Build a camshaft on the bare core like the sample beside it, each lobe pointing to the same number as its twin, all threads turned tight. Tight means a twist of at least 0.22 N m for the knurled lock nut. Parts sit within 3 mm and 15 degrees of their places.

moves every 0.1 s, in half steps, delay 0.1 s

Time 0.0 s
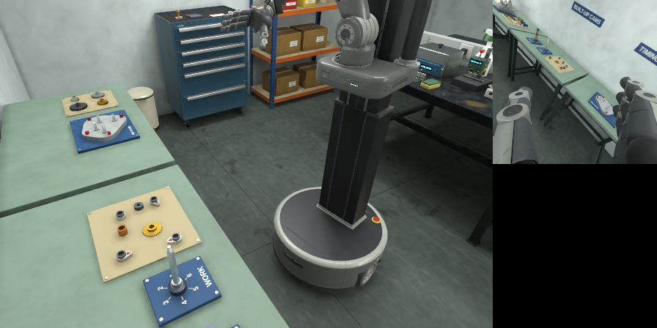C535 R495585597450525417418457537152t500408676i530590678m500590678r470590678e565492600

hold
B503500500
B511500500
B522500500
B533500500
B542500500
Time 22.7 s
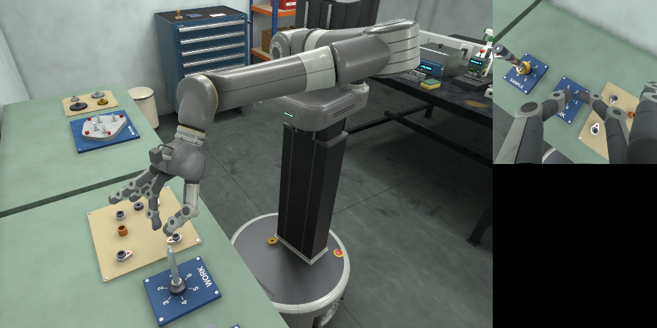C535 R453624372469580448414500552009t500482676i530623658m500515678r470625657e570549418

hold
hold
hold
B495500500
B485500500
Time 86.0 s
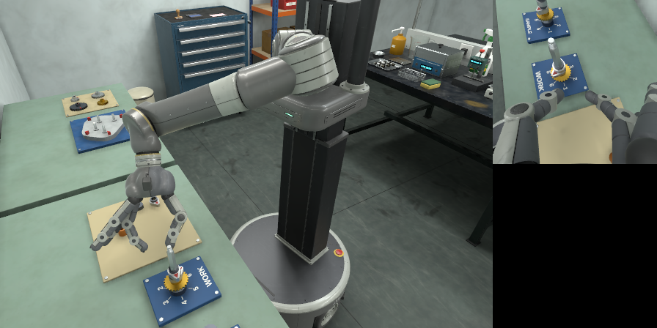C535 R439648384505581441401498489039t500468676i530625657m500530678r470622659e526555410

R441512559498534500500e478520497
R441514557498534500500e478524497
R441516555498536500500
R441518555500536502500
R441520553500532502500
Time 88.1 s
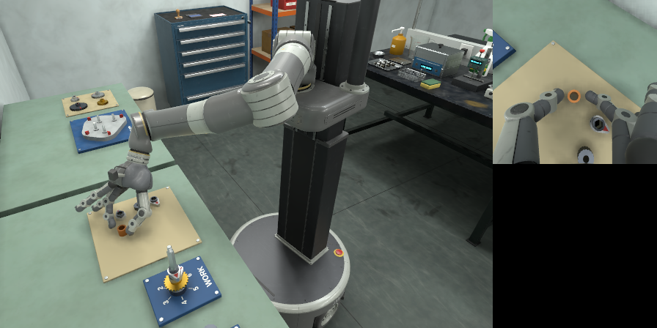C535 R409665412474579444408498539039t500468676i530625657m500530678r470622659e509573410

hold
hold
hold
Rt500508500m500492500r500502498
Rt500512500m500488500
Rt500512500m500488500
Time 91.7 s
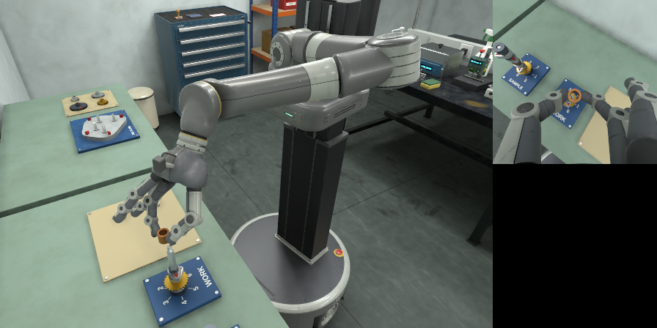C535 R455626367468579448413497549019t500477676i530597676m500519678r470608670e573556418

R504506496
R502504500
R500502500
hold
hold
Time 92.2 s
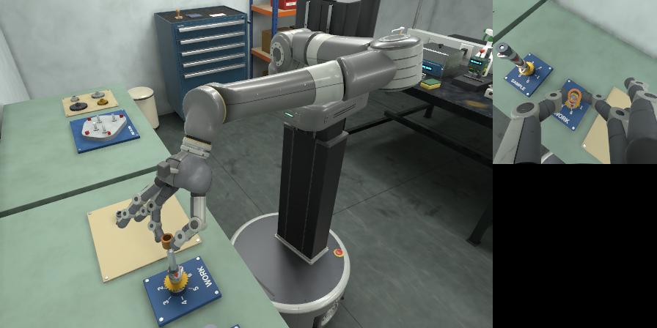C535 R456627366469579447413498549019t500477676i530597676m500519678r470608670e574556418

hold
R500502502
R500508502
R500512500
R500514500
R500520500
R500524502e502526496
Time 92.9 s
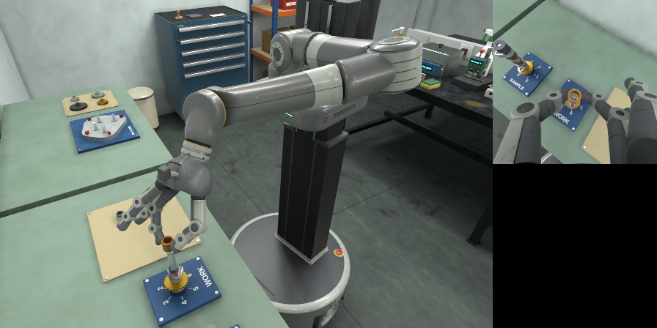C535 R456630366469579447413497549019t500477676i530597676m500519678r470608670e573558418

R500532500e506532496
R500540500
R500546500
R500546500
R500536500
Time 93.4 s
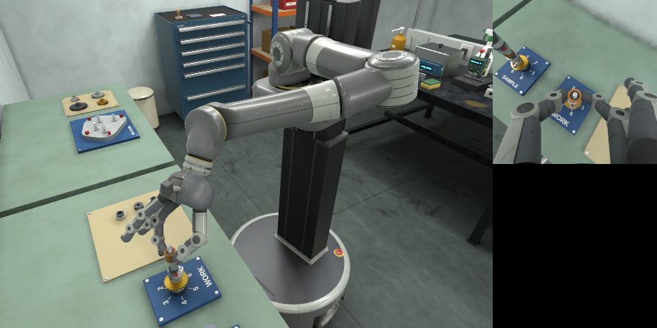C535 R456639366469579448413498549019t500477676i530597676m500519678r470608670e573565416

R500526500
R500516500
R500510500t500508497i500499500m500490497r500500499
Rt500503499m500497499
Rt500499500i500501500m500501500r500501500
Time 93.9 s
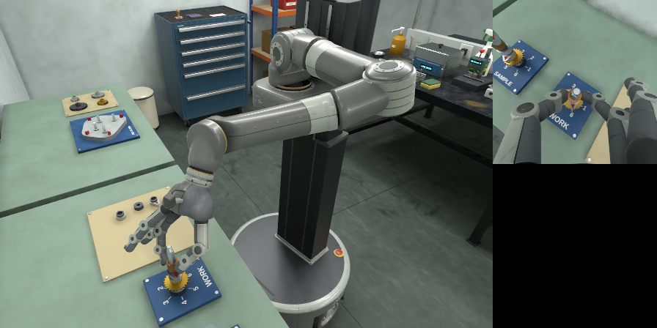C535 R456646366469579447413498549019t500477676i530596676m500520678r470606672e573569416

Rt500497500i500501500m500502500
Rt500496500m500502500
Rt500495500m500503500
Rt500492500i500513492m500509500r500509494
Rt500493500i500520487r500513491
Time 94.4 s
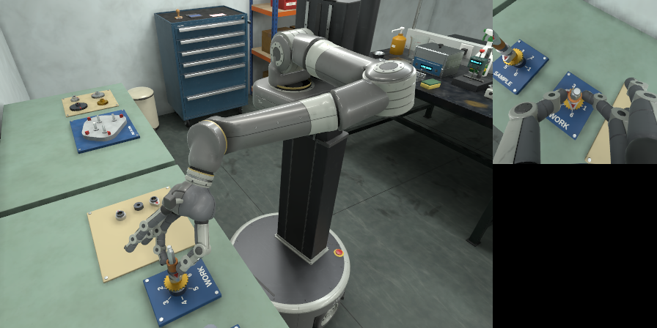C535 R456646366469579447413498549028t500473676i530597676m500523678r470608670e573569416

Ri500520487
Ri500515489m500503500r500506495
Ri500509493r500505496
Ri500506495r500505496
Rr500505496
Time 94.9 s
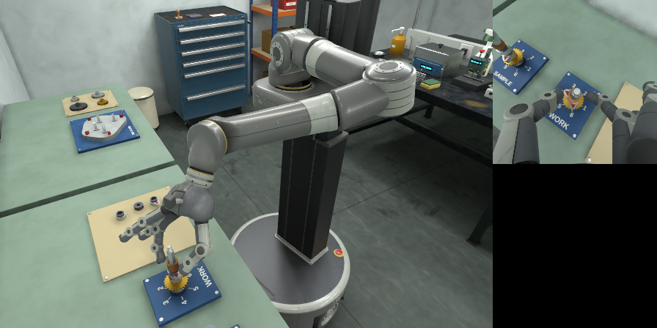C535 R456646366469579447413498549041t500467676i530622659m500531678r470619662e573569416

Ri500502498r500505496
hold
R500500502
R504496514
R505492528
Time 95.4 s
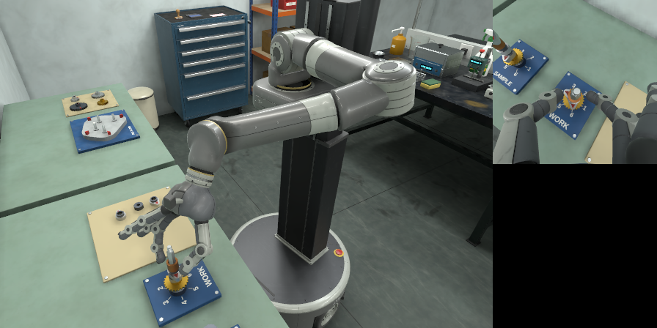C535 R456646366469579447413498549041t500467676i530624657m500531678r470624657e573569416

R499490550500494500500e500492500
R486492568500486500500t500503500m500497500e476488489
R466496579500480500500t500503499i500499501m500495499r500499501e439478476
R450500585502476498500t500502500i500501500m500498500r500500499e401472468
R436506582502474498500t500504499i500499501m500495499r500499501e379478465
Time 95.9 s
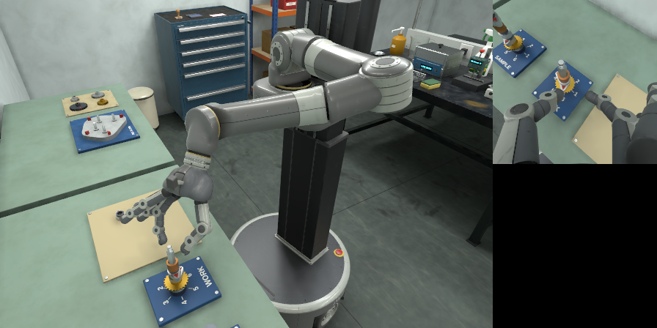C535 R452644383474579444408497538037t500468676i530624657m500528678r470624657e562565412

R430510576500472498500t500499500i500500499m500501500r500501499
R428514572502472498500t500500501
R424514572502474498500t500499501i500505496
R424516568502474498500i500505496e352486506
R422518564502474500500e355496518
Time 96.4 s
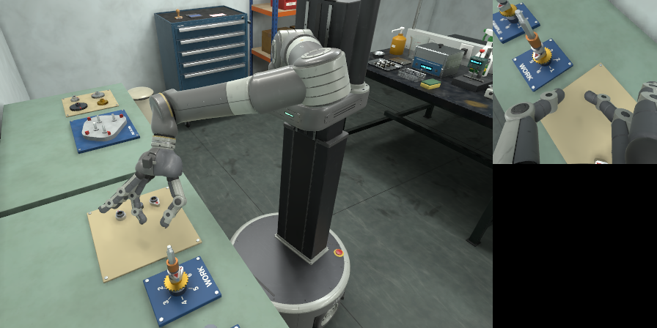C535 R435647402488580441401497516036t500469676i530621661m500528678r470625657e530559409

R420520562502474500500i500502498e361498529
R420520562500474500500e365502539
R420524560502474500500e373508547
R423526556502478500500e389514549
R437524544502484500500e413520544
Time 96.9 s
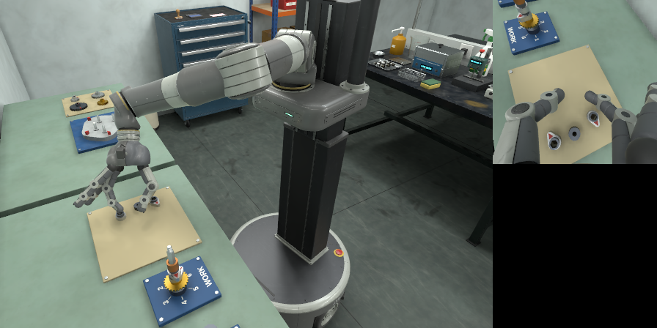C535 R412654421505580441401498488037t500469676i530625657m500529678r470625657e486560421

R453520533500490502500e443522531
R472514519500496502500
R486510512
R494508504
R496506502
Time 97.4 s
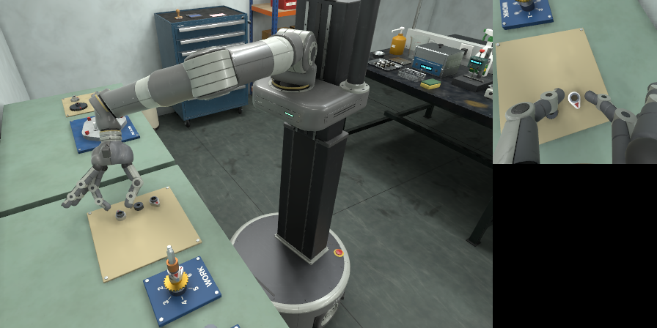C535 R402658428509581441402498481037t500469676i530625657m500529678r470625657e477564426

hold
hold
hold
R502514500
R500528500
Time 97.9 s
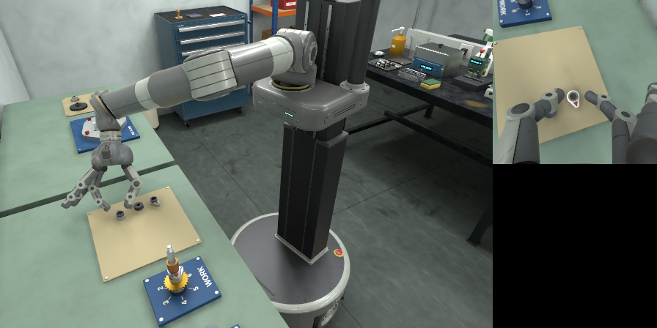C535 R402660428509581441402497482037t500469676i530625657m500529678r470625657e477565426

R500532500
R500526500
R500516500
R500510500
hold
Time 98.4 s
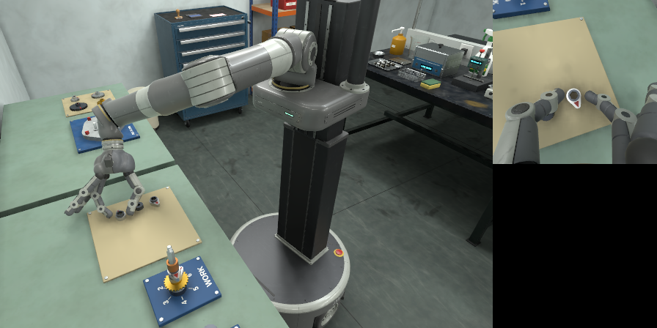C535 R402666428509581441402497482037t500469676i530625657m500529678r470625657e475569427

hold
hold
Rt500509500m500493501
Rt500513500m500489501
Rt500513499m500488500
Rt500502499m500498499
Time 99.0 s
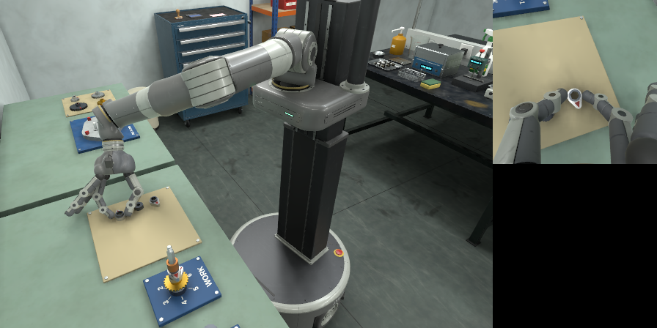C535 R402666428509581441402497482022t500477677i530625657m500522679r470625657e475569427

Rt500503498i500498502m500493497r500497502
Rt500503498i500494505m500491496r500493506
Rt500505498i500493506r500493506
R500500500i500494505m500493498r500494505
R500496500i500494505r500492506
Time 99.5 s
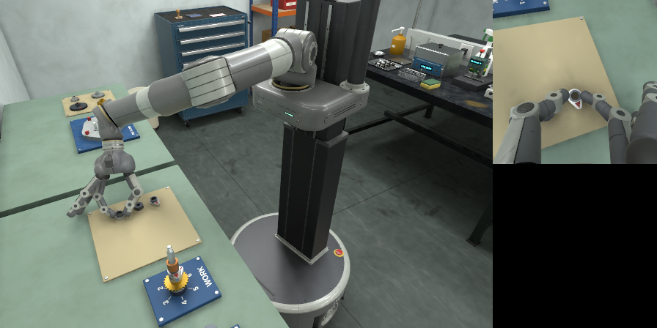C535 R402666428509581441402497482019t500478675i530618662m500520677r470618663e475569427

R500494500
R500490500t500505499r500494504
R500484500i500498502m500492498r500493504e506496496
R504476498t500504499i500498502m500495498r500493505
R508468492t500503499r500493504
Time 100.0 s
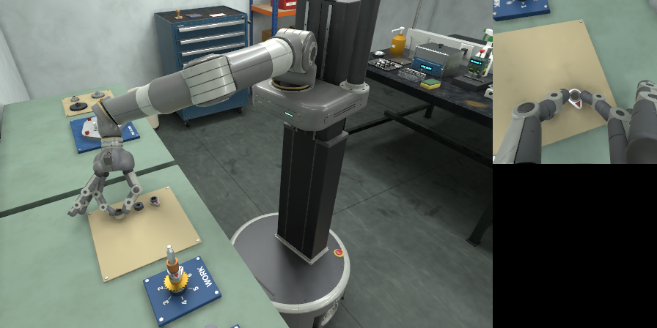C535 R402663428508581442402497482018t500479675i530614666m500520678r470608669e477567426

R516456480t500504499i500498501m500493498r500494503
R529444467t500505498i500498501m500492497r500495503
R543440451502502500500t500506498i500495503m500490497r500494503e563460470
R551440441t500507497i500493504m500489496r500494503e575466466
R558444433500502498500t500508497i500492505m500488495e581468468
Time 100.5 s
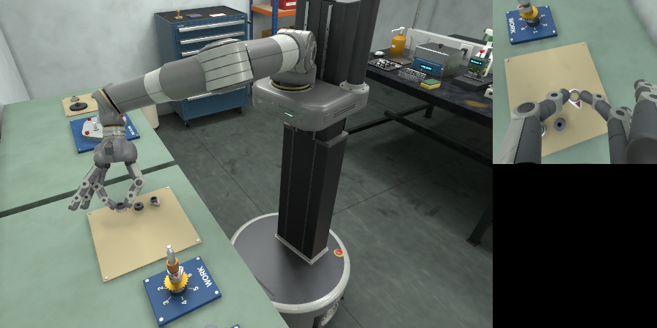C535 R411648417507581442401497483017t500479675i530608670m500519677r470598675e490557419

R560448431498504498500i500493504m500487495r500497501e587470470
R560452431500504500500t500508497i500494503r500498501e589476474
R562454430500504500500e591480478
R564458428500506500500i500497501e592488482
R564462428500506500500i500496501e594492486
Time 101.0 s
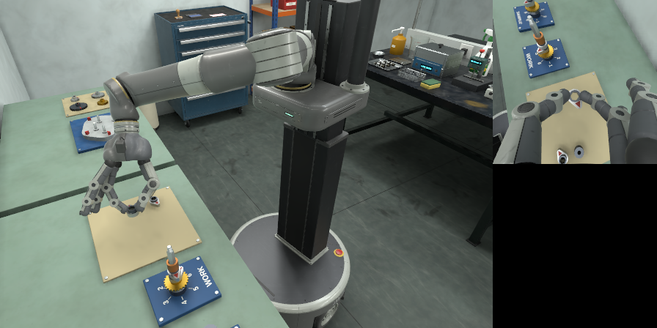C535 R428635397505581442401497488017t500479675i530599675m500519677r470595676e516551412

R564464428498504500500e590498490
R564466428498504500500i500497501r500499500e588502494
R564470426500504498500e586506498
R566474424e580508502
R560482429500502500500e572514504
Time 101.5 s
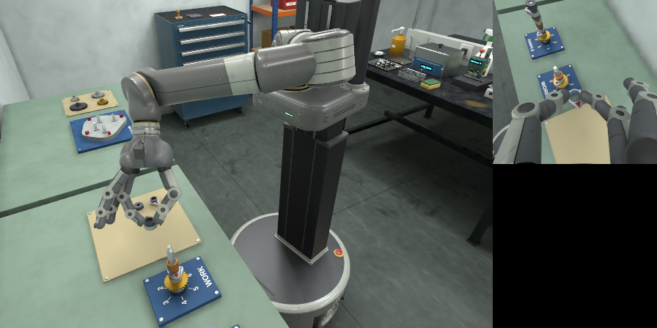C535 R446626376503581442400498492016t500479675i530595676m500519677r470594676e541552410

R549492443e558516503
R535498461498500500500e538512503
R521504477e522512501
R510506488
R506506494
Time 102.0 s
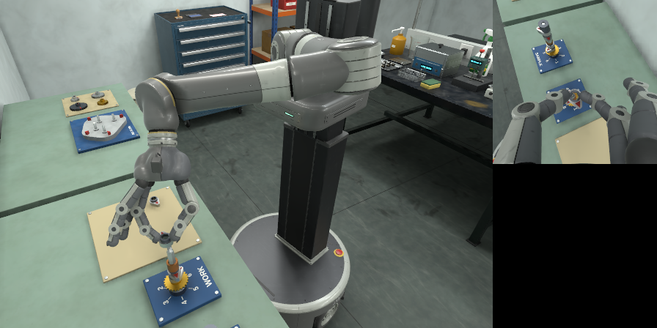C535 R455626366502581441400497493016t500479675i530595676m500519677r470594676e551555411

R502504498
hold
hold
R502504502500508500500
R504508502500514500500
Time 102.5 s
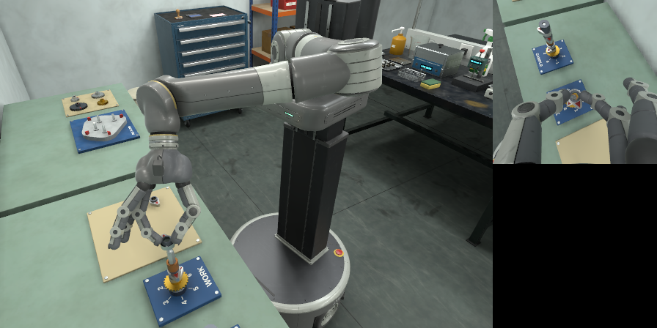C535 R455627366501581441400498495016t500479675i530595676m500519677r470594676e552557411

R504510500
R500512500
R498520502
R498526500
R500532500
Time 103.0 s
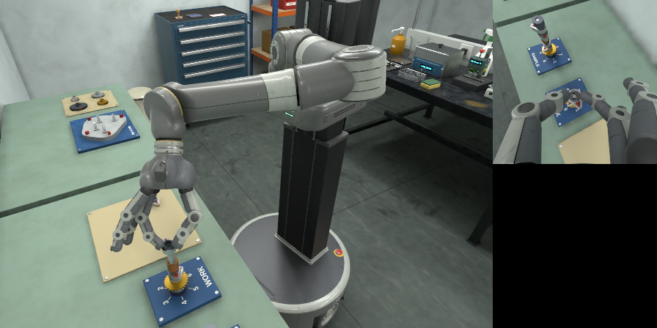C535 R455632366499581441400498499016t500479675i530595676m500519677r470594676e553560411

R500536500e502530496
R500532500
R500526500
R500516500
R500510500t500506498m500490497
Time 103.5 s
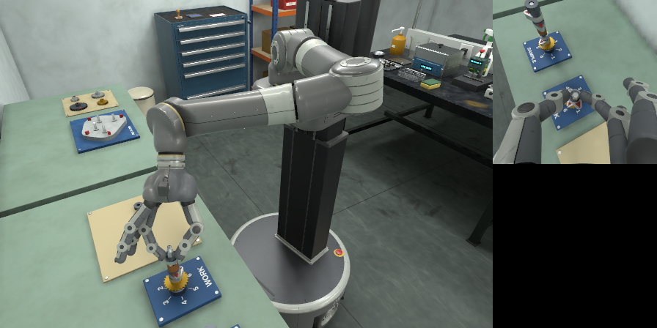C535 R455639366499581441400498499016t500479675i530595676m500519677r470594676e553566410

R500506500t500502499m500497499
Rt500499500m500501500
Rt500498500m500502500
Rt500497500m500503500
Rt500496500m500504500
Rt500490500i500514493m500509500r500514493
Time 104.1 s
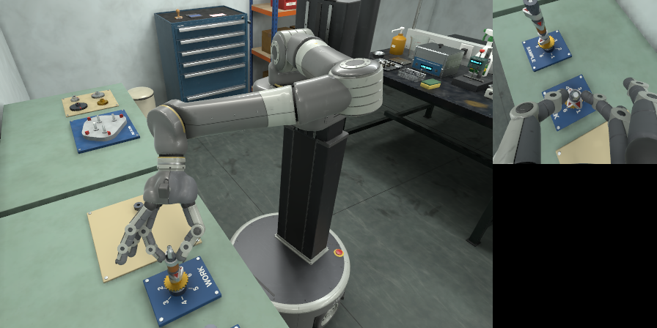C535 R455640366499581441400498499023t500476675i530595676m500522678r470594676e553566410

Rt500490500i500520489r500520489
Rt500494500i500517490
Ri500515489r500515490
Ri500512491r500512491
Ri500509493r500510492
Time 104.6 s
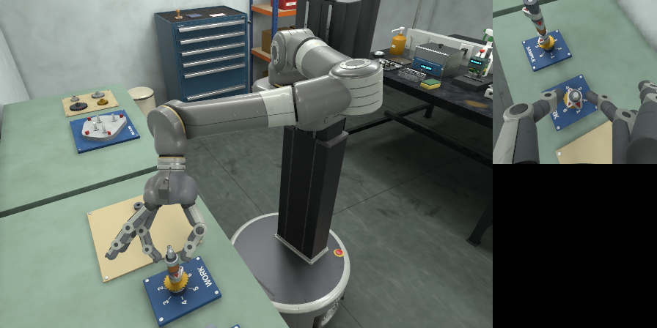C535 R455640366499581441400497499039t500468675i530619661m500530678r470619662e553566410

Ri500505496
Ri500502498
hold
R500498500
R500484502500502500500
R498470506500504500500
